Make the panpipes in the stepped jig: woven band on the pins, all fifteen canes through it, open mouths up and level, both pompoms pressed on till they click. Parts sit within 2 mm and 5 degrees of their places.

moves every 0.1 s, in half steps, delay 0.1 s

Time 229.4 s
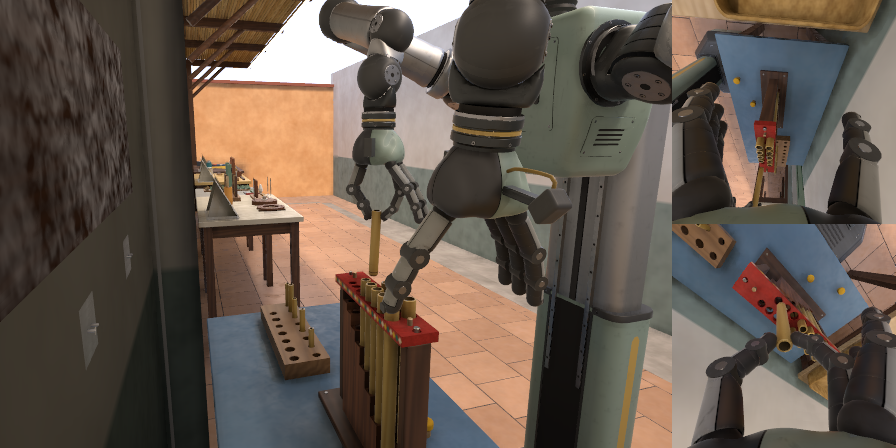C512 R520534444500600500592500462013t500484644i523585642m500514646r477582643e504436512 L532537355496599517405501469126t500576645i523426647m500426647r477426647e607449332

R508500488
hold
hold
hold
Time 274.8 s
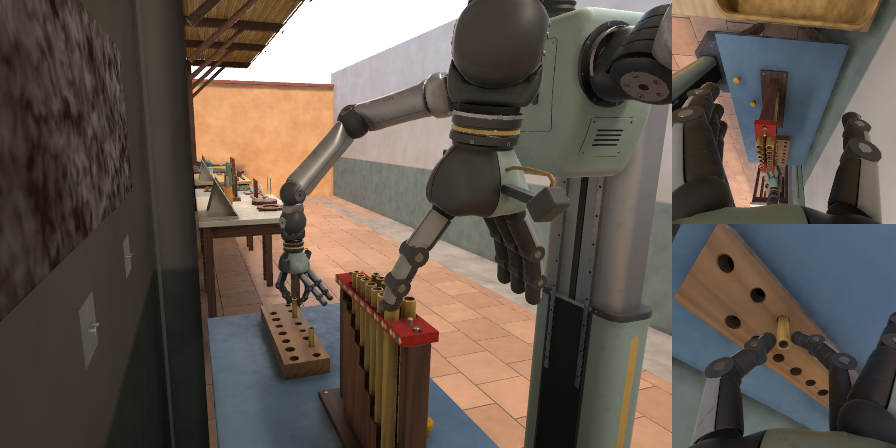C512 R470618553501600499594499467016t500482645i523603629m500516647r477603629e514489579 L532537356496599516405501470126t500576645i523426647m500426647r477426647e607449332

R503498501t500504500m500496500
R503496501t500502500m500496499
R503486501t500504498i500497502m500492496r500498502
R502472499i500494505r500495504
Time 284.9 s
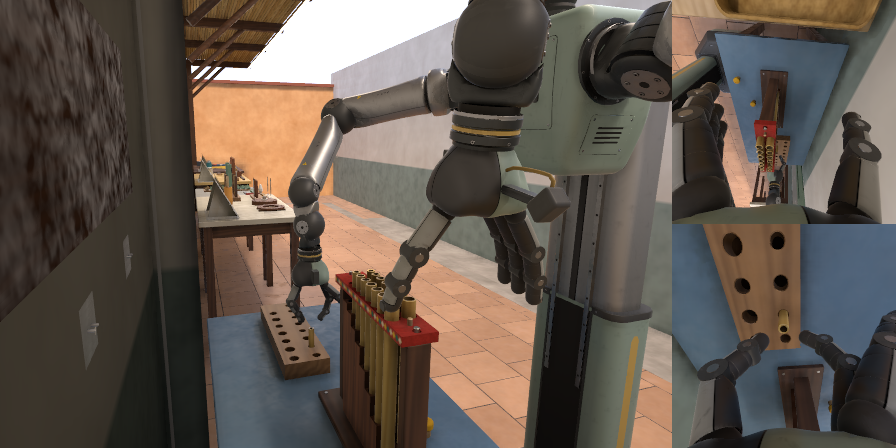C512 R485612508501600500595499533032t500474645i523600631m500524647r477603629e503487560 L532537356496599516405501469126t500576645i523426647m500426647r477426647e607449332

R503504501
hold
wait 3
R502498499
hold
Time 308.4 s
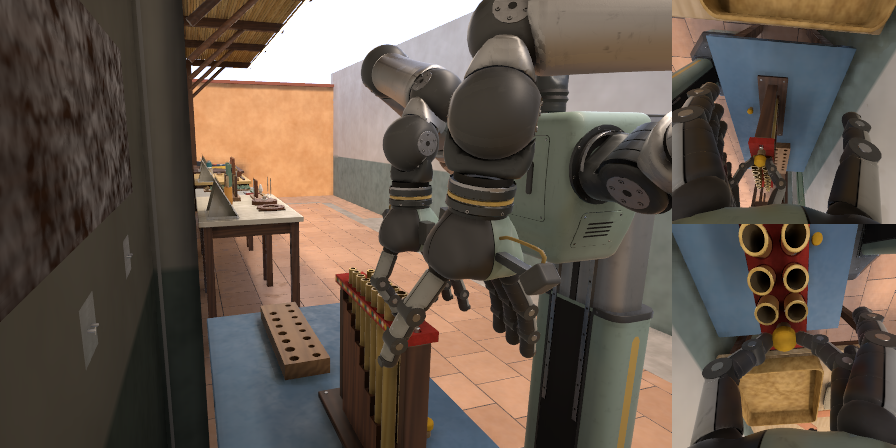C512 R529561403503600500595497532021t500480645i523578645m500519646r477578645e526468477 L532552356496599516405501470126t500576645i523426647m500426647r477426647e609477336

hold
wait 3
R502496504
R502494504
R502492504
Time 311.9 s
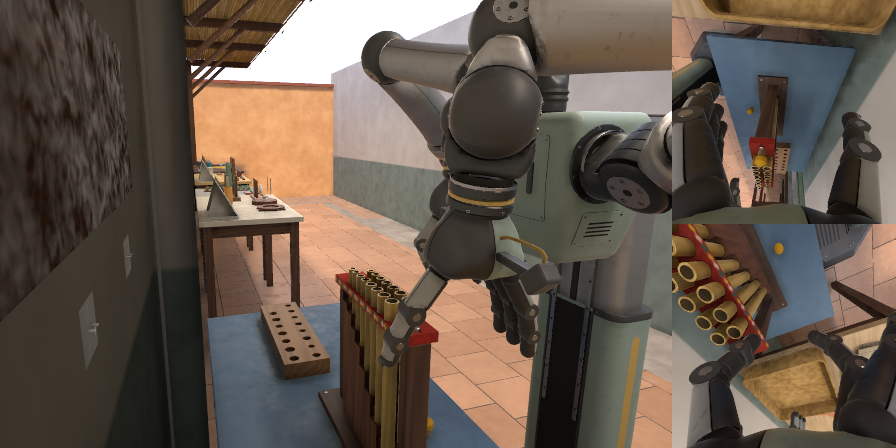C512 R549553414498600498600502496051t500465645i523602630m500534646r477601631e526461484 L532552356495599516405501470126t500576645i523426647m500426647r477426647e609477336

R513564534496538502500
R501576532496538502500
R496582530496536502500
R494582531496536502500e476548495
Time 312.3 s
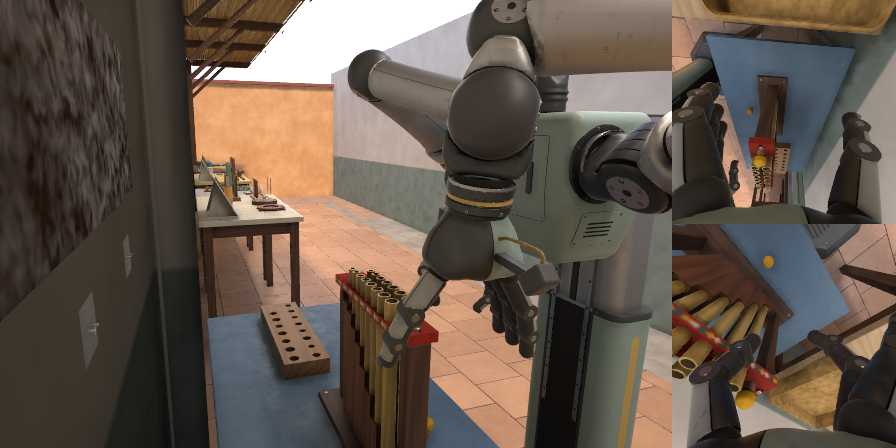C512 R551569421495600496595503468051t500465645i523602629m500534646r477602629e519469484 L532552356496599516405501470126t500576645i523426647m500426647r477426647e608477336

R493582529496536502500e478548494
R491584530495536502500e478552494
R492584532495536502500
R492584532496536502500
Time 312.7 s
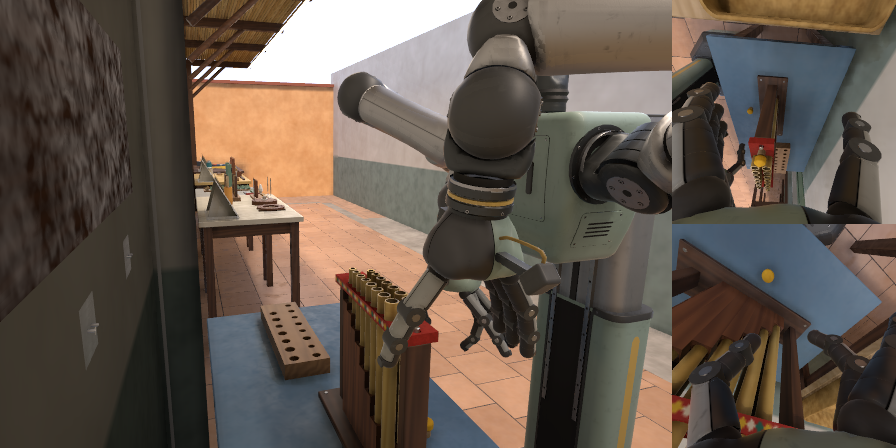C512 R548587427492600495582503443051t500465645i523602629m500534646r477602629e514480483 L532552356495599516405501470126t500576645i523426647m500426647r477426647e609477336

R492586532496538502500e477576497
R493584529495538504500
R493582529495536504500
R493582529496534502500
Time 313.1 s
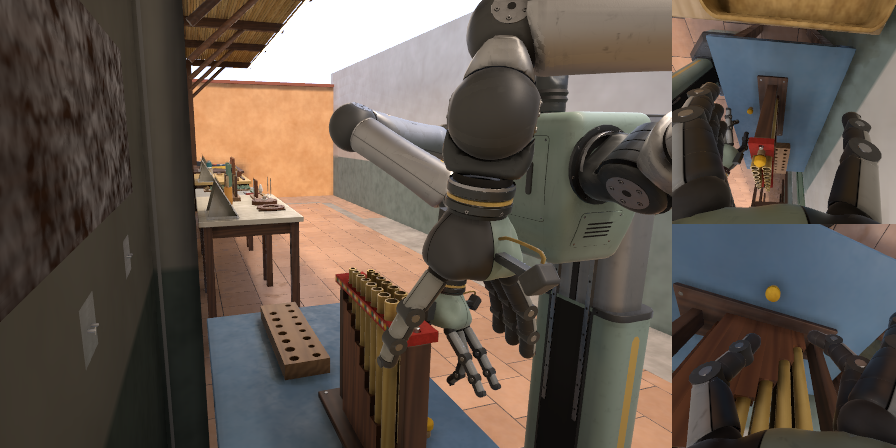C512 R546606433489599495563503422051t500465645i523602629m500534646r477602629e510495482 L532552356496599516405501470126t500576645i523426647m500426647r477426647e609477336

R495578524496526502500
R497570517496518502500
R498554510
R500536504500502500500
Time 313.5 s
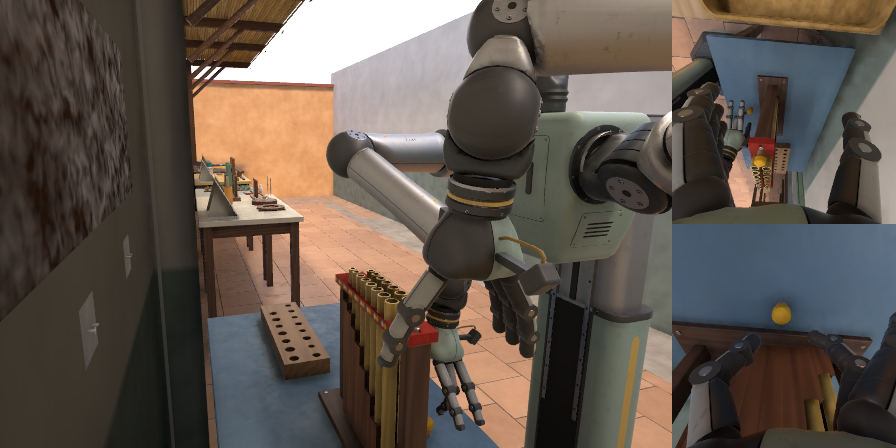C512 R545622437487599495548502412051t500465645i523602629m500534646r477602629e508509481 L532552356496599516405501470126t500576645i523426647m500426647r477426647e609477336

R501518502e503506492
Re502496495
hold
hold
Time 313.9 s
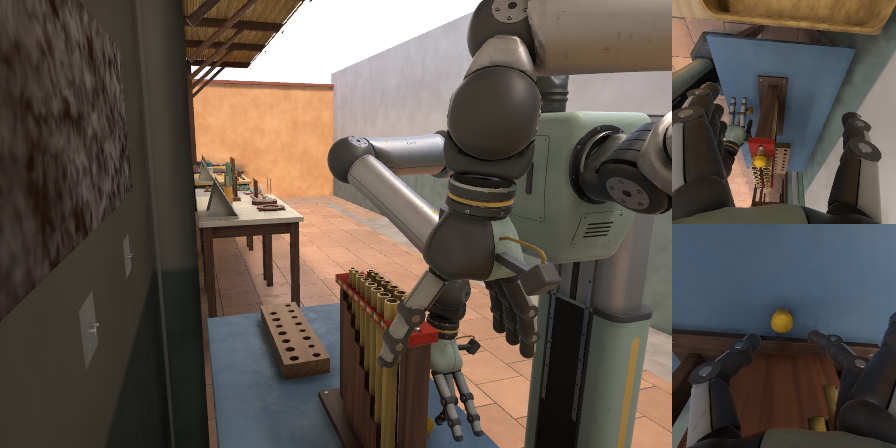C512 R545626437487599495548502412051t500465645i523602629m500534646r477602629e509512480 L532552356496599516405501470126t500576645i523426647m500426647r477426647e609477336

R502504505t500502500m500499500
R503512507t500505500m500495500
R502522505t500509500m500492500
R502528504t500511500m500489500e500536504
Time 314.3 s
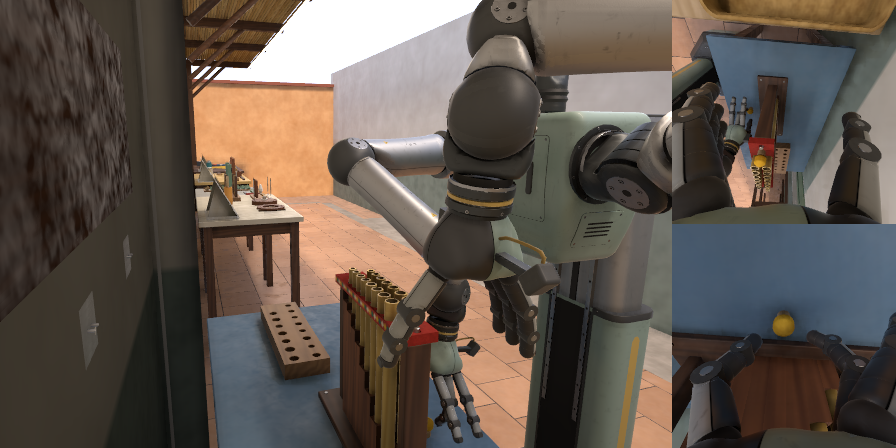C512 R545628437487599495548502412047t500467645i523602629m500531646r477602629e509513480 L532552356496599516405501470126t500576645i523426647m500426647r477426647e609477336

R501524502t500512500m500488500e498542510
R502516504t500512500m500488500e498532510
Rt500503499m500497499e500516504
Rt500505498i500497503m500493498r500497503
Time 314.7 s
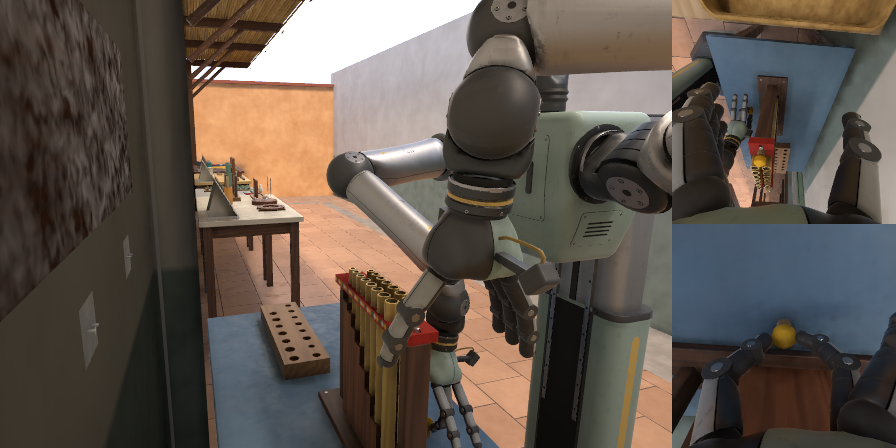C512 R545633438487599495548502412023t500479645i523602629m500519647r477602629e508520482 L532552356496599516405501470126t500576645i523426647m500426647r477426647e609477336

R501500502t500507497i500494505m500489496r500494505
Rr500494505
Ri500494505r500494505
R501496502t500507498i500494505r500494505
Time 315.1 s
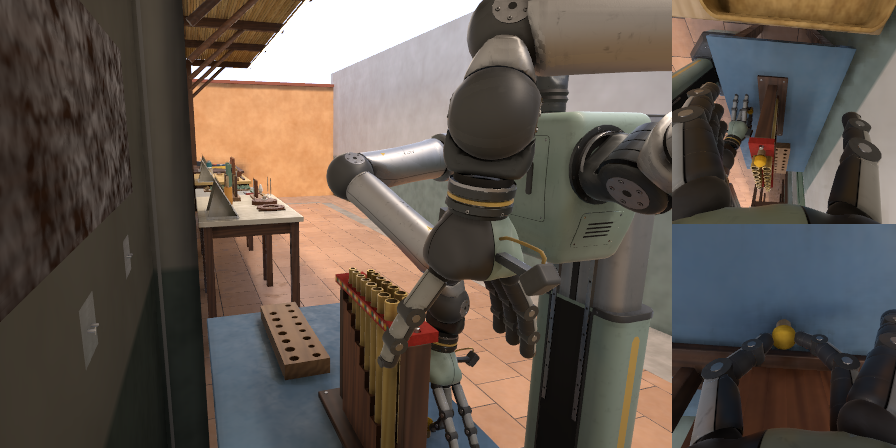C512 R545633438487599495548502412021t500480644i523597634m500518646r477597634e508520482 L532552356496599516405501470126t500576645i523426647m500426647r477426647e609477336

R501486502i500493505r500493505
R501470502i500493505r500493505
R502444504r500493504
R502422504500496500500i500496503r500493504e495436502
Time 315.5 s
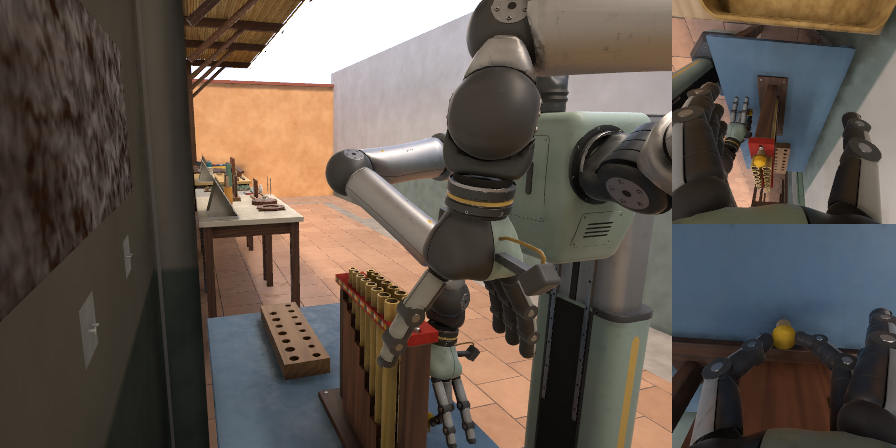C512 R545628438487599495548502412021t500480644i523590639m500518646r477590639e508518482 L532552356496599516405501470126t500576645i523426647m500426647r477426647e609477336

R498410510501486502500e494418511
R496406515501476502500i500499500r500494503e493418523
R493408518500468500500e487426541
R490412522500464500500e487430550
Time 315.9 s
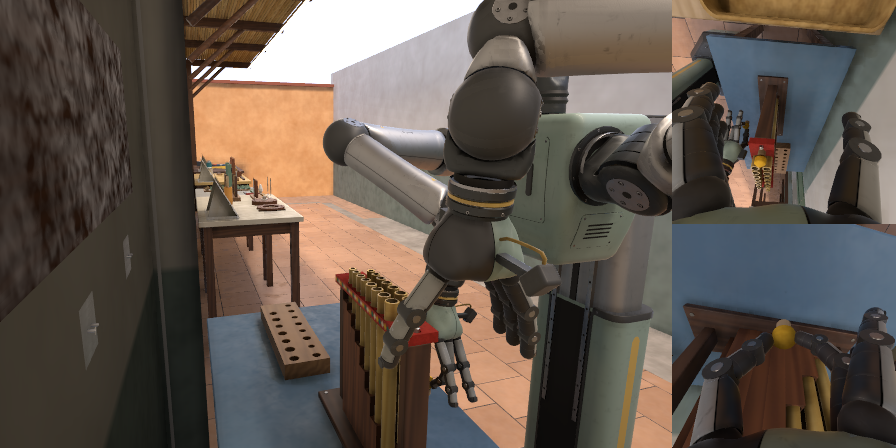C512 R544609439487599493559502419021t500480644i523586642m500518646r477582643e506503485 L532552356496599517405501470126t500576645i523426647m500426647r477426647e609478336

R490414522500464500500i500504498r500496502e490434552
R490414522500464500500e496436554
R492414521500464500500
R492414521500464500500
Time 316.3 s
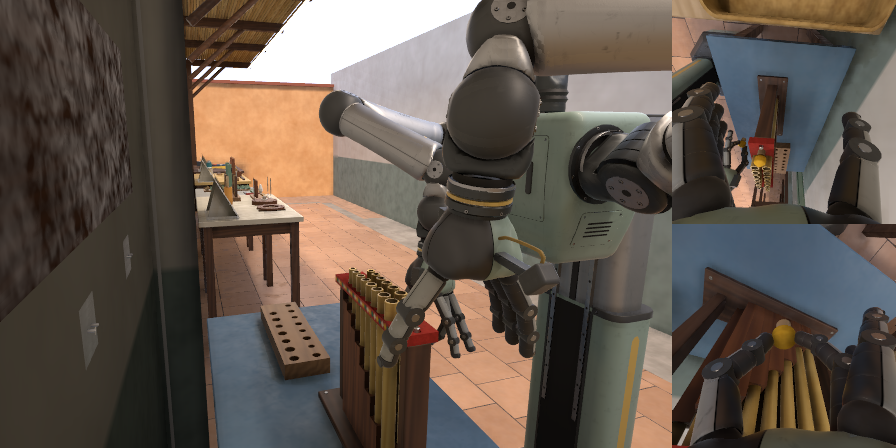C512 R542588444490599489581502441021t500480644i523588641m500518646r477578645e504484501 L532552356496599516405501470126t500576645i523426647m500426647r477426647e609477336

R490414522502464499500
R490414522502464499500i500499500
R490414522501464502500
R490416522501464502500i500498501e516450565
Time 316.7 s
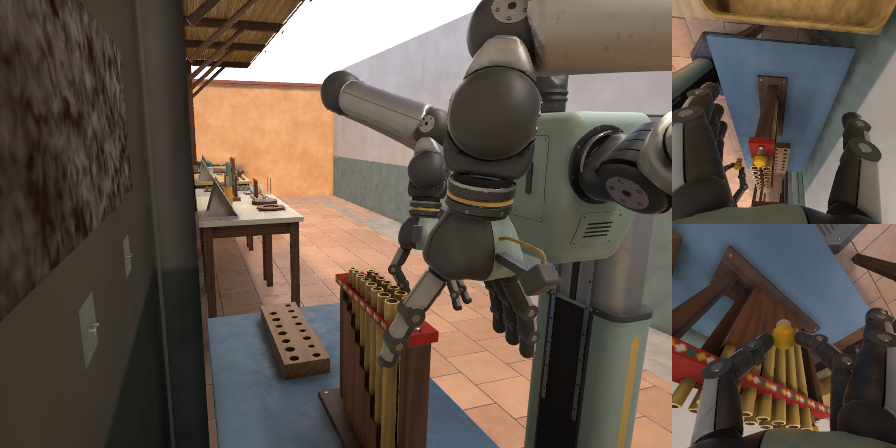C512 R539569449493599487594502466021t500480644i523587641m500518646r477578645e505473515 L532552356496599516405501470126t500576645i523426647m500426647r477426647e609478336

R486420522500464500500i500495502e517458569
R477428523500464500500e513470569
R464444522500464500500i500495502e508486562
R451458522500462500500i500495502e506496558
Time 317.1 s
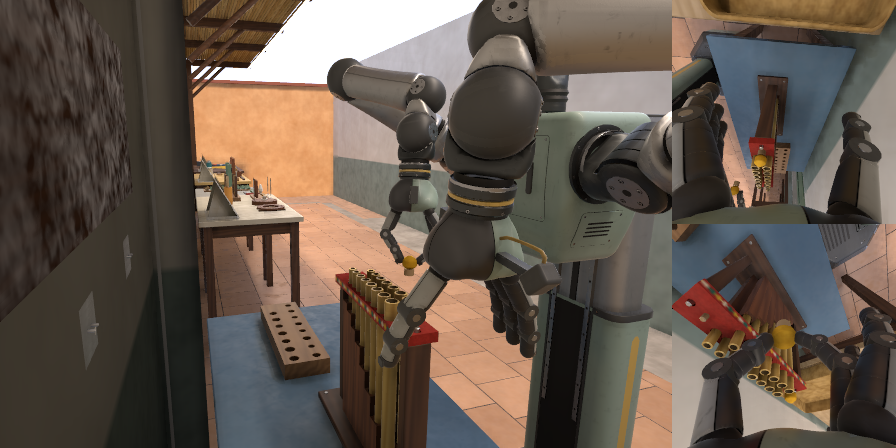C512 R535555452496599486599502489021t500480644i523582643m500518646r477578645e507466527 L532552356495599516405501470126t500576645i523426647m500426647r477426647e609477336

R437474521502464499500e503504551
R426486522500464500500
R426494522501466502500
R435500520501470502500
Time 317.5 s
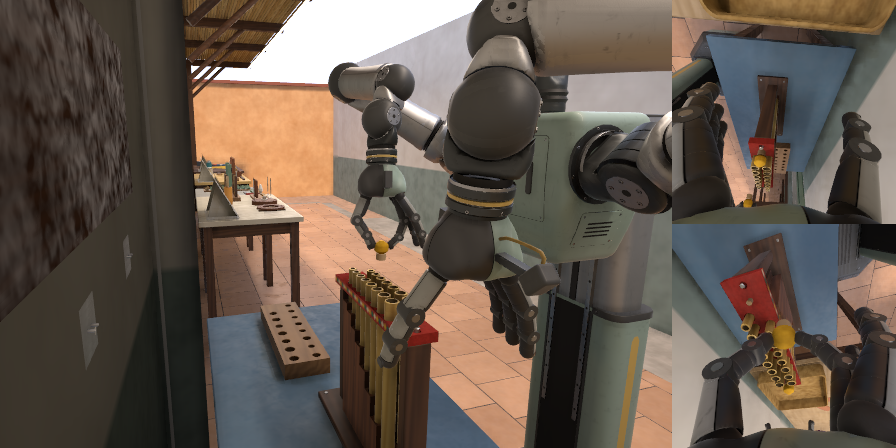C512 R521550456501599486599501517021t500480644i523578644m500518646r477578645e508467539 L532552356496599516405501470126t500576645i523426647m500426647r477426647e609478336

R450508516501478502500
R467520510500486500500
R485526506
R495526504499498503500
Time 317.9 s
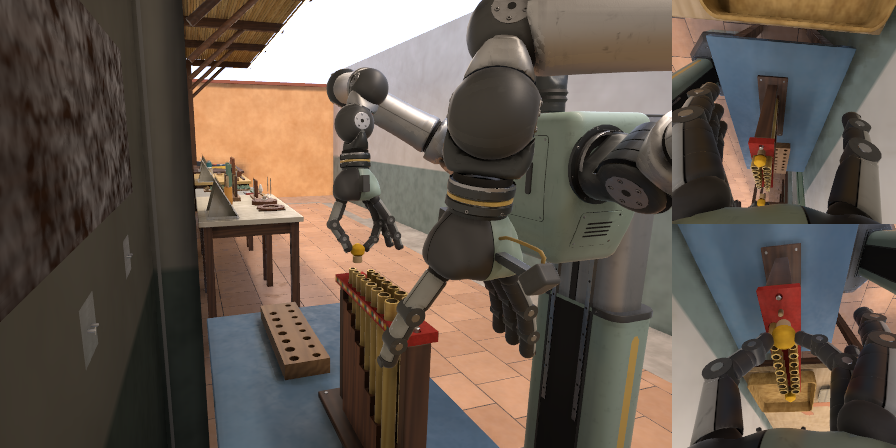C512 R511553458504599486595501531021t500480644i523578645m500518646r477578645e507470543 L532552356496599516405501470126t500576645i523426647m500426647r477426647e609478336

R501514502
hold
R503498501
hold
R502500504
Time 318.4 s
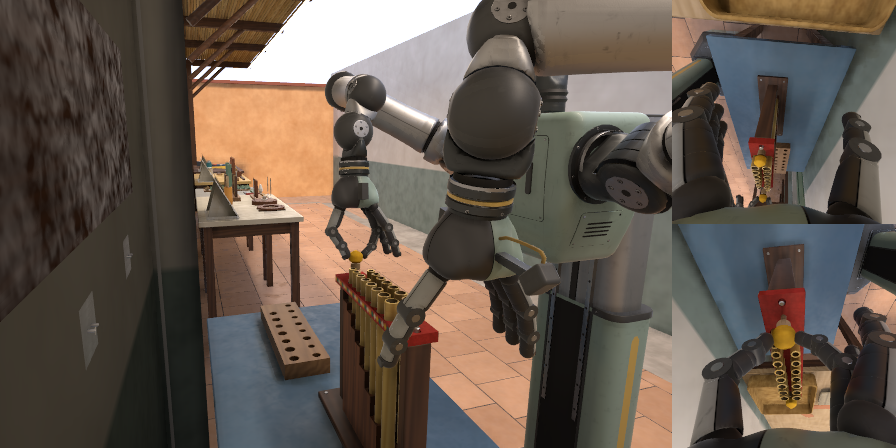C512 R511556458503599486595502531021t500480644i523578645m500518646r477578645e506472543 L532552356496599516405501470126t500576645i523426647m500426647r477426647e609478336

R499502503501500497500
R499504503504498494500
R499506503
R501506502
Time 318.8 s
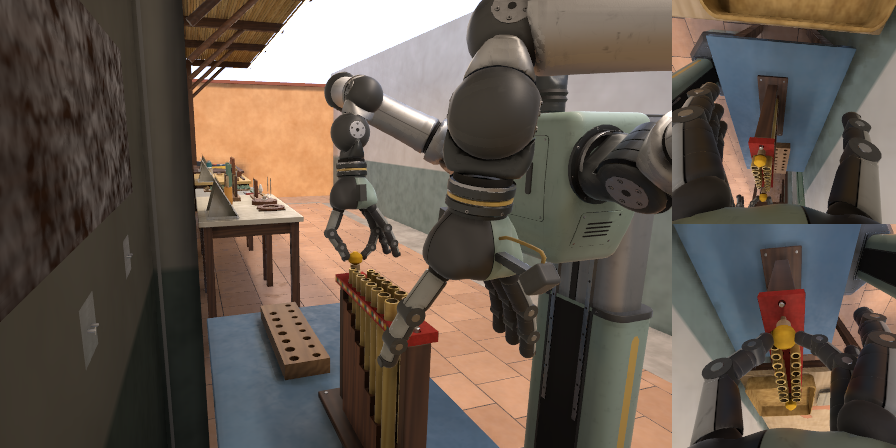C512 R510557458505599488595499532021t500480644i523578645m500518646r477578645e506472542 L532552356496599516405501470126t500576645i523426647m500426647r477426647e609478336

R502508504
R502508504
R502508504
R503510501
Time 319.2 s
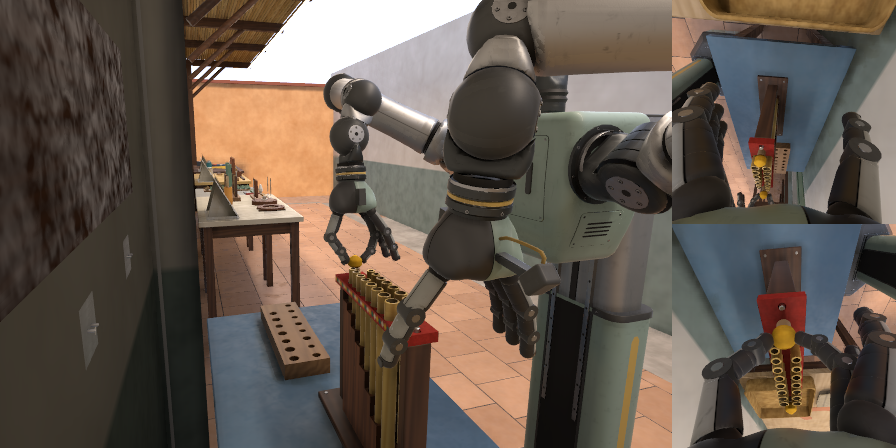C512 R510559459505599488595499532021t500480644i523578645m500518646r477578645e505473541 L532552356496599516405501470126t500576645i523426647m500426647r477426647e609478336

R503510501
R502508504
R502506504e500500500
R502506504e499500498
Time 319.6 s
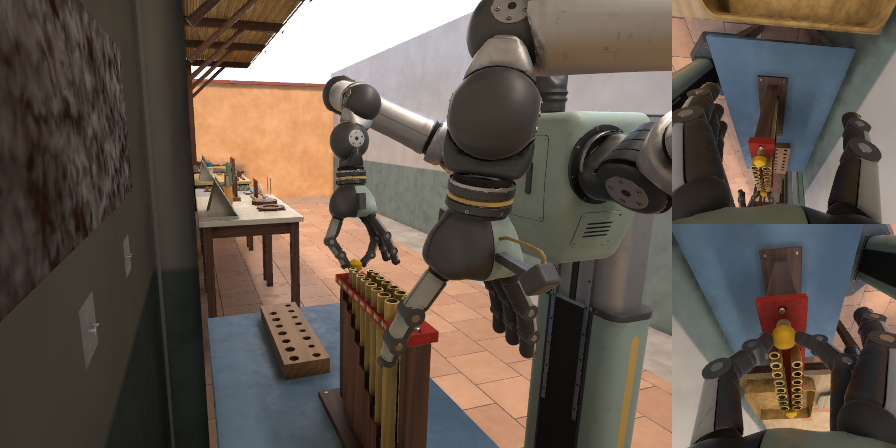C512 R510561459505599488595499532021t500480644i523578645m500518646r477578645e505474541 L532552356496599516405501470126t500576645i523426647m500426647r477426647e609478336

R501498502e499502498
hold
R503500501
hold
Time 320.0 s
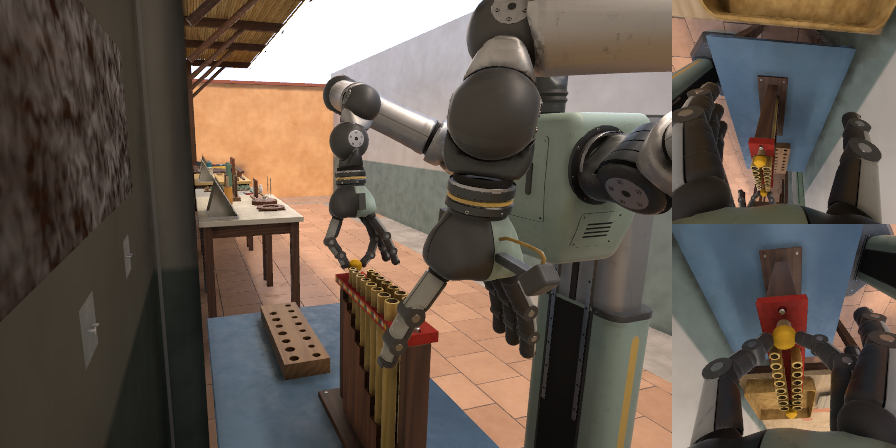C512 R510561459505599488595499532021t500480644i523578645m500519646r477578645e505474541 L532552356496599516405501470126t500576645i523426647m500426647r477426647e609478336

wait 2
R503498501
R503494501
R503492501
R503492501
hold
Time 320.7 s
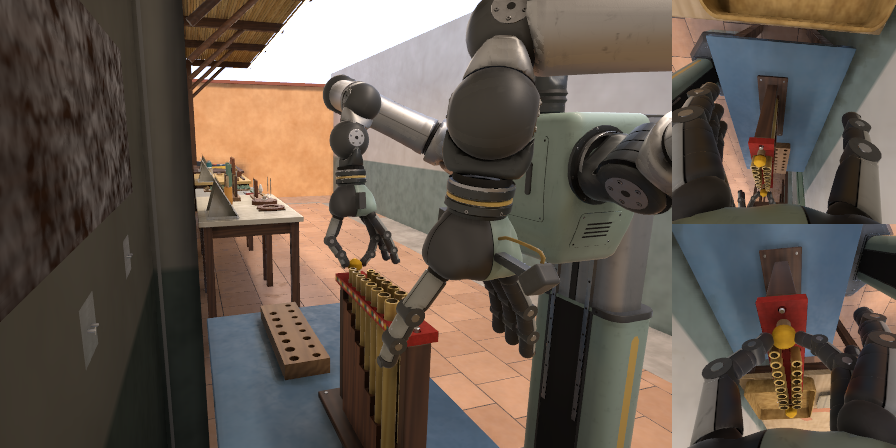C512 R510560459505599488595499532021t500480644i523578645m500518646r477578645e505474541 L532552356496599516405501470126t500576645i523426647m500426647r477426647e609478336

hold
hold
R501500502
R501504502
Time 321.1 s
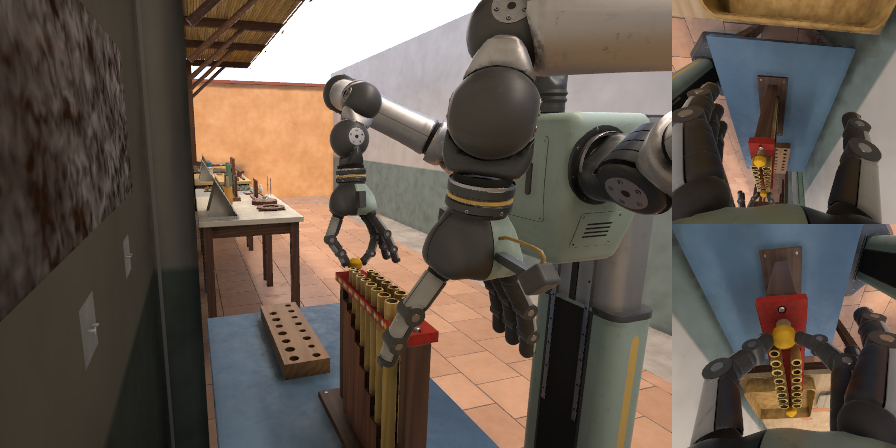C512 R510560459505599488595499532021t500480644i523578645m500518646r477578645e505473541 L532552356496599516405501470126t500576645i523426647m500426647r477426647e609478336

R501506502
R503504503
R503502501
hold
hold
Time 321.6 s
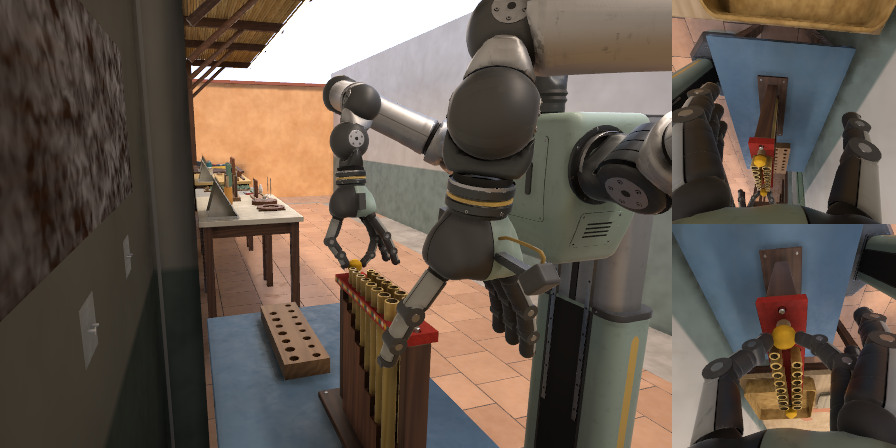C512 R510561459505599488595499532021t500480644i523578645m500518646r477578645e505474541 L532552356496599516405501470126t500576645i523426647m500426647r477426647e609478336

R503500501t500505499m500492498
R503498501t500502499m500497499
R503496501t500499500m500501500
R503494501
R503486503t500499500m500501500
R502474504t500499500m500501500
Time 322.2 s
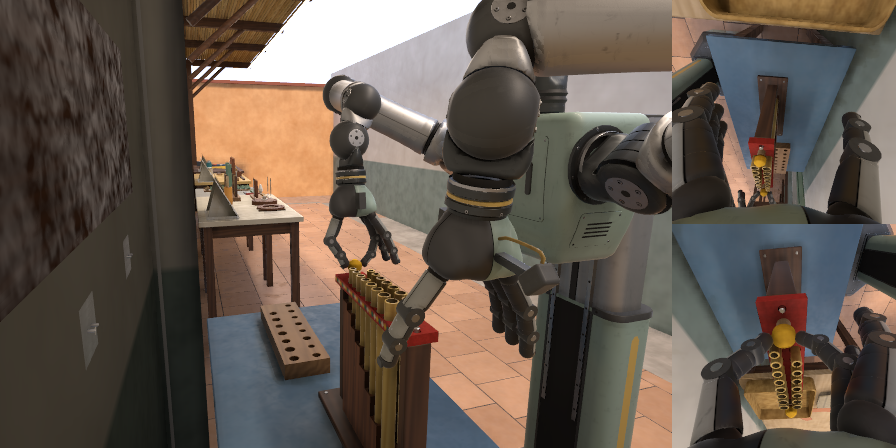C512 R510560458505599488595499532024t500479645i523578645m500520646r477578645e505474541 L532552356496599516405501470126t500576645i523426647m500426647r477426647e609478336

R501452508t500497500i500502499m500503500r500502499e517470508
R504430514t500493500i500512494m500507500r500513493e531448517
R509418526t500490500i500514492m500510500r500515491e540446531
R513414540t500488500i500516490m500512500r500515491e546448541
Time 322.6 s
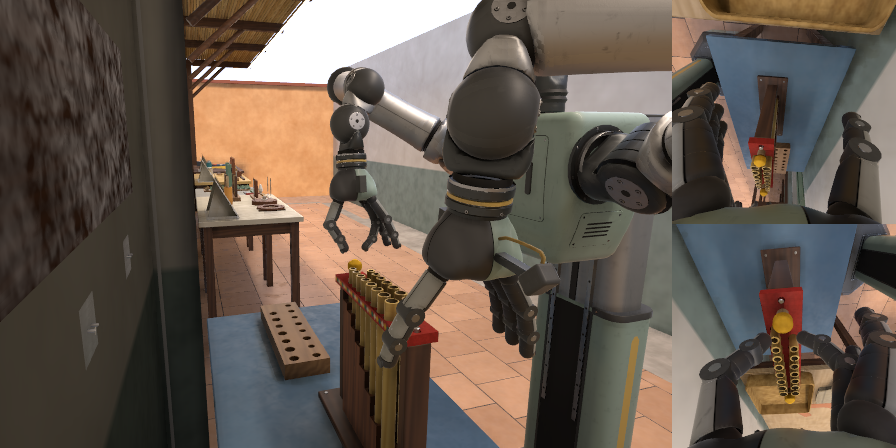C512 R510550460505599488595499532029t500476645i523581643m500523646r477581644e509467543 L532552356496599516405501470126t500576645i523426647m500426647r477426647e609478336

R513422544t500487500i500514490m500512500r500513491e550452544
R511432541t500487500m500512500r500510492e543462538
R508450529t500489500i500506495m500510500e531474526
R505470517r500503497e521482513
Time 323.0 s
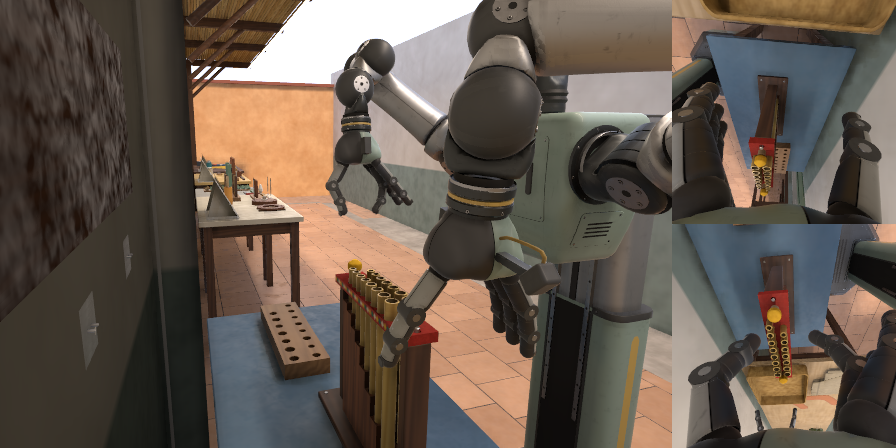C512 R513533468505599487595499532056t500463645i523599632m500536646r477599632e519457553 L532552356496599516405501470126t500576645i523426647m500426647r477426647e609478336

R502488510i500502498r500504496e511490504
R502496504r500504496
hold
hold
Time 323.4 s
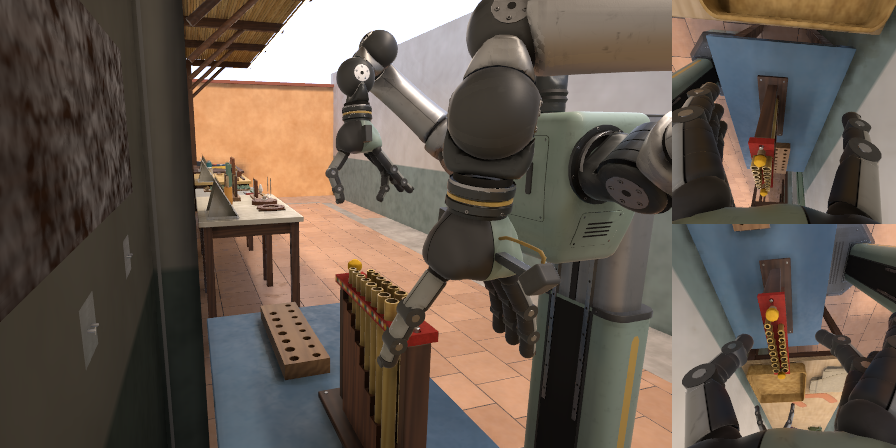C512 R513530470505599488595499532069t500456645i523602629m500542646r477599632e522454555 L532552356496599516405501470126t500576645i523426647m500426647r477426647e609478336

hold
hold
hold
hold
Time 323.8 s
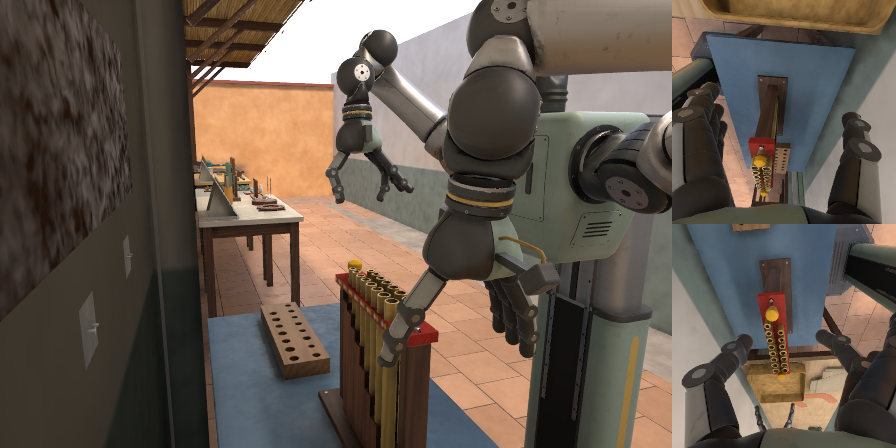C512 R513530470505599488595499532069t500456645i523602629m500543646r477599633e522454555 L532552356496599516405501470126t500576645i523426647m500426647r477426647e609478336

hold
hold
hold
